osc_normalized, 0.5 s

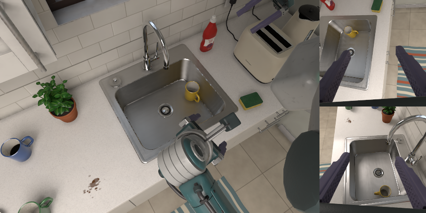R 206 -382 612, 68 50 -53, 57 -82 -3, 80. L 270 58 632, -24 -60 -76, -82 54 -17, 80. Camera 336 287 1141, 12 -46 -88, -97 -26 0

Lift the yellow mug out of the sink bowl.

[0.108, 0.116, -0.027, -0.024, 0.127, -0.275, -0.68, 0.072, -0.251, -0.001, -0.085, 0.052, 0.266, -0.65]
